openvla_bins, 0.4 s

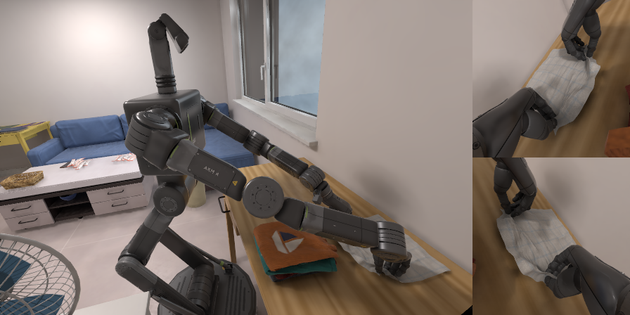R 432 334 643, 7 92 39, 75 -31 58, 0, tips 16 42 122, 20 56 125, 4 56 125, -13 51 122, -28 53 109. L 388 264 815, 8 92 38, -95 -5 32, 0, tips 14 -43 122, 17 -54 125, 4 -52 125, -12 -48 122, -27 -50 109. Base. Camera 1362, -7 -92 -39

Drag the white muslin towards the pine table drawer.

128 123 126 128 128 128 0 128 128 128 128 128 128 128 128 128 128 128 128 128 128 128 128 123 126 128 128 128 0 128 127 127 129 129 127 128 129 128 128 128 128 128 128 128 128 128 128
